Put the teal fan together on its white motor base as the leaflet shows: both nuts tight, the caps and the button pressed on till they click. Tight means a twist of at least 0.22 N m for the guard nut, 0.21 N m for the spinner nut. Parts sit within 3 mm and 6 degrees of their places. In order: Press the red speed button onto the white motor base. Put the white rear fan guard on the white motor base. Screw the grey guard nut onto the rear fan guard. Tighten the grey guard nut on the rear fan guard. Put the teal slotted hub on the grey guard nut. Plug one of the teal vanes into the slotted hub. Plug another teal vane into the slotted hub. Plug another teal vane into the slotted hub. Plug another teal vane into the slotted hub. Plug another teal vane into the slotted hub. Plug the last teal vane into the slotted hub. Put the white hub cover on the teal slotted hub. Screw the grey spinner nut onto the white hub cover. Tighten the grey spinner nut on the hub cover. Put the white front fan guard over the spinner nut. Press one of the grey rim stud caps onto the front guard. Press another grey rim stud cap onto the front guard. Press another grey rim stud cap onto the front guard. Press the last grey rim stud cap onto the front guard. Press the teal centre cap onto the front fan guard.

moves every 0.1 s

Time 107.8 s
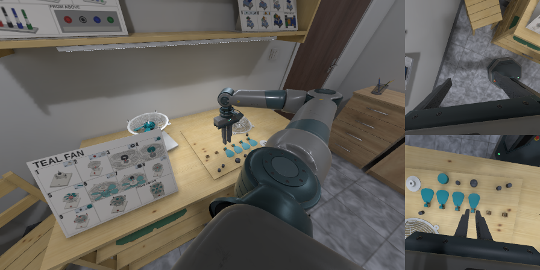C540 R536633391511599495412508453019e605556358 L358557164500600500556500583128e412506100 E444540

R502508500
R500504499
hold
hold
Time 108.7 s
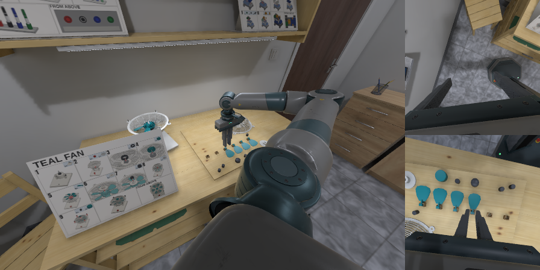C540 R536638391507600493413503451019e606556357 L358557164500600500556500583128e412506100 E444540

R501520499499500503500
R501517500
R500512499500500501500
R500507499
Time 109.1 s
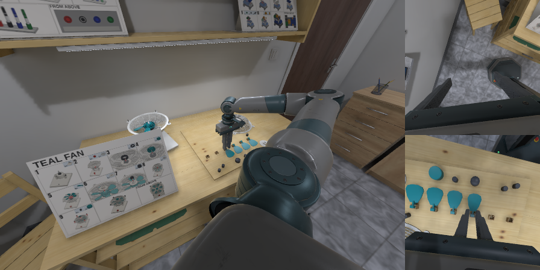C540 R537644391505600492413501451019e606556357 L358557164500600500556500583128e412506100 E444540

hold
R501501499500500500481
hold
hold
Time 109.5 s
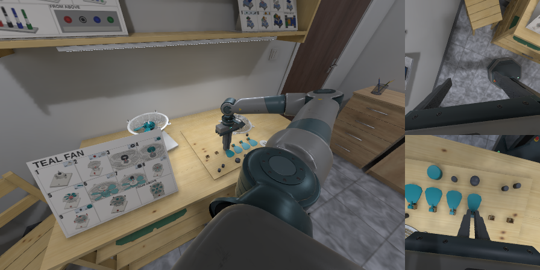C540 R537645391505600492413500451011e606556357 L358557164500600500556500583128e412506100 E444540

hold
R501499500
R501493500
R500486500
R496474501e502503498
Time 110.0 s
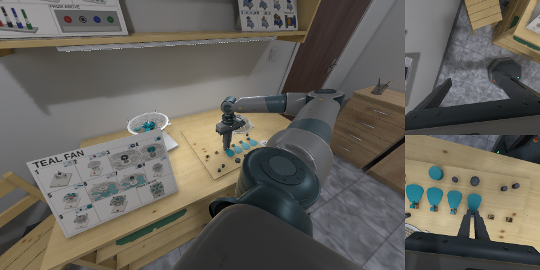C540 R537643391505600492413500451011e606556357 L358557164500600500556500583128e412506100 E444540

R490465502500501500500
R477459504500508500500
R464457507500518500500
R449457510499530499500
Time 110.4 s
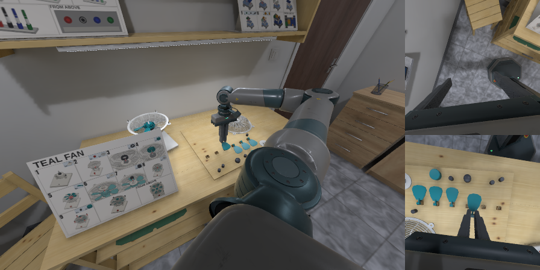C540 R528630393503600492407500462011e603557360 L358557164500600500556500583128e411506100 E444540

R439459512499539499500
R433461513499544499500
R431462513499546499500
R430462514499547500500
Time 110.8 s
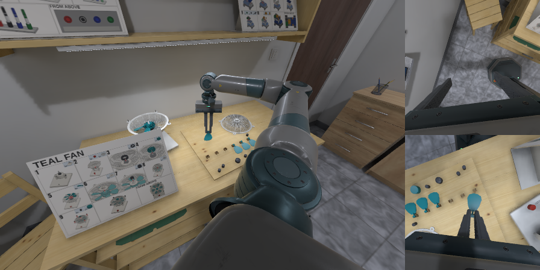C540 R506617397500599489401502511011e587554371 L358557164500600500556500583128e412506100 E444540

R429462514499548500500
R429462514499548500500e442486525
R429463515499547500500e440484523
R428467515499547501500e441483519
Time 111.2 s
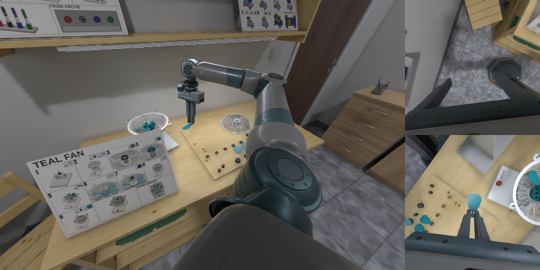C540 R482605402495599488421503562011e567550381 L358557164500600500556500583128e412506100 E444540

R426472516500547501500e439484516
R424481517500548501500e437486513
R422488517500548501500e434486510
R421494518500548502500
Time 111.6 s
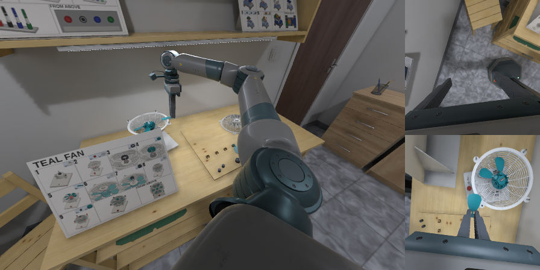C540 R457598408489599491466504594011e546545386 L359557164500600500556500583128e412506100 E444540

R421497518500548502500
R421499519500547502500
R422501519500546502500
R428507517501541502500
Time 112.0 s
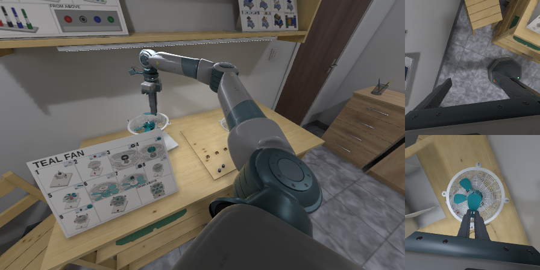C540 R433598413485599496512506599011e522542386 L359557164500600500556500583128e412506100 E444540

R438514515501533502500
R455523511501521502500
R471529508
R486528505
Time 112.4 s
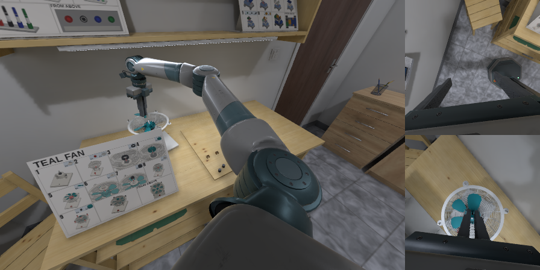C540 R415605418484599501541506591011e505544383 L359557164500600500556500583128e413506100 E444540

R495523503
R499516501
R500510500
R501506500
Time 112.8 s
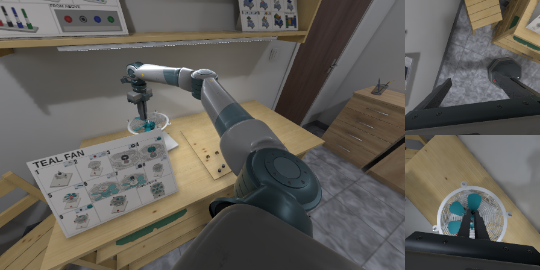C540 R414611418483599501542506591011e503547383 L359557164500600500556500583128e413506100 E444540

R501503500
hold
hold
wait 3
R501501499500500499500
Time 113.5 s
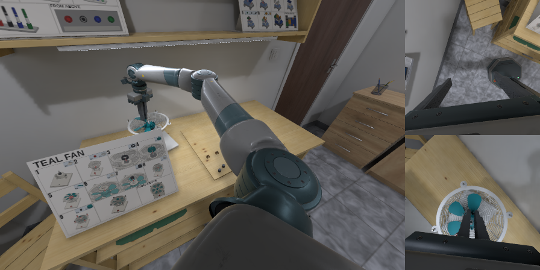C540 R414612418483599501541506591011e503548383 L359557164500600500556500583128e413506100 E444540

R501502499499500499500
R501505499
R501507500
R501507500
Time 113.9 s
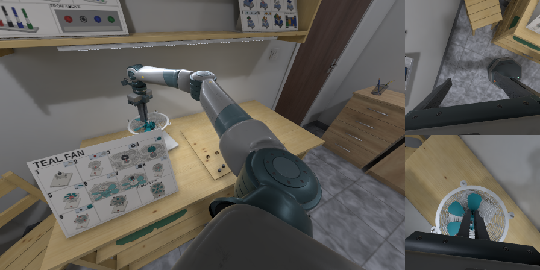C540 R414614418484599501541506591011e503549383 L359557164500600500556500583128e413506100 E444540

R502507500
R502506500
R502506500
R501505500
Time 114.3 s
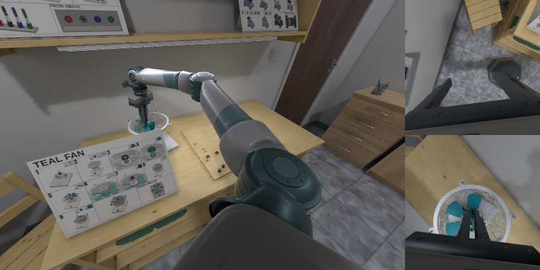C540 R414616418484599501541506591011e503550383 L359557164500600500556500583128e413506100 E444540

hold
hold
hold
hold
R501499499500500500510
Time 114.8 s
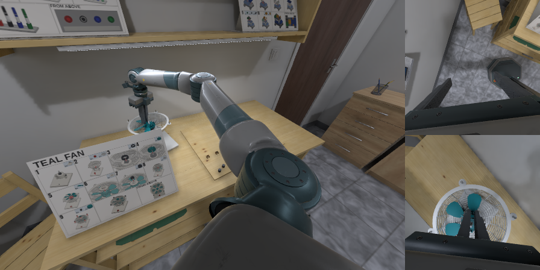C540 R414617418484599501541506591012e503550383 L359557164500600500556500583128e413506100 E444540

R501499499500500500508
hold
hold
R501496500
R501490500
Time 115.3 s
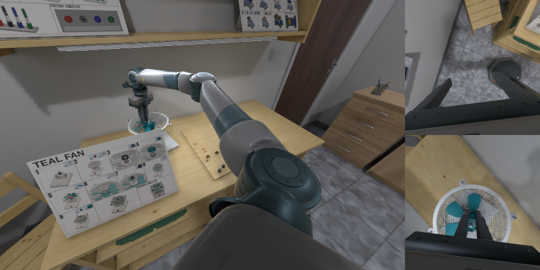C540 R414616418484599501541506591019e502550383 L359557164500600500556500583128e413506100 E444540

R503480500
R506469499
R516463497500496500500e511481502
R532463494499489500500
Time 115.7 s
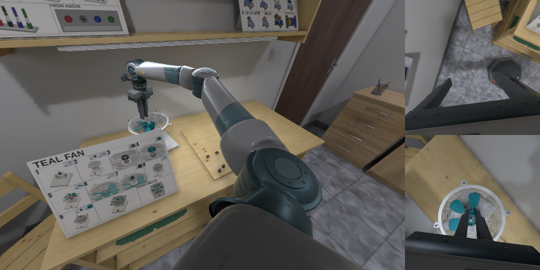C540 R417607418484599500539506592019e504546383 L359557164500600500556500583128e413506100 E444540

R551473491499480499500
R568487489499472499500
R578499487499465499500
R584506486499462499500
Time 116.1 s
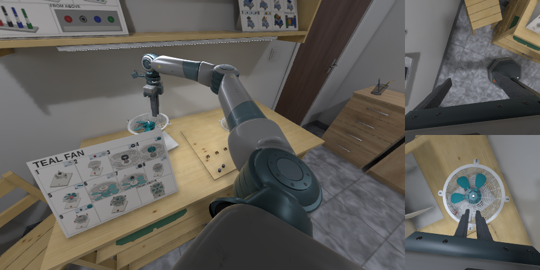C540 R438602414486599496508506599019e523544386 L359557164500600500556500583128e413506100 E444540

R585509485499461499500
R585511485499461498500
R585514485499461498500e565509493
R584516486499460498500
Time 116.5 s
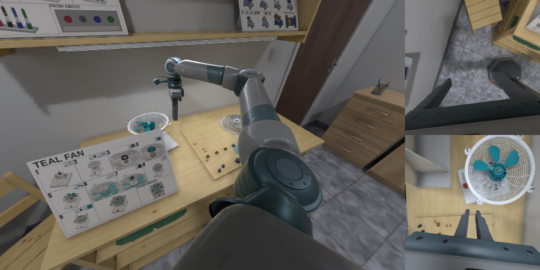C540 R465606410490599491465505593019e548548386 L359557164500600500556500583128e412506100 E444540

R584519486498460498500
R584520486499460498500
R584521486499461498500
R583521486499461498500
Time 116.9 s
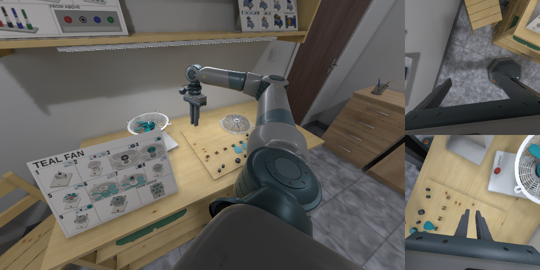C540 R493613406497599487427506568019e570552380 L359557164500600500556500583128e412506100 E444540

R583520487499461499500
R583520487500461499500
R583520488500461499500
R582520487500461498500e554508463 Le500499501
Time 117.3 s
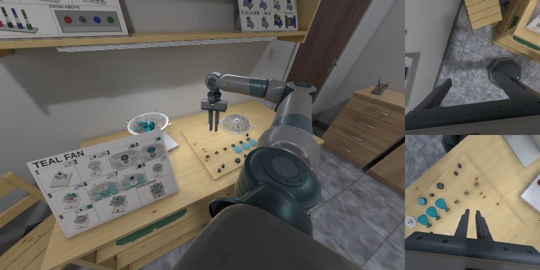C540 R520620402503599488405507529019e590554370 L358557164500600500556500583128e412506100 E444540

R578520488500461498500e550508462
R572519489500461499500e545508462
R561520491500461499500e537505466
R548520493500461499500e529502472
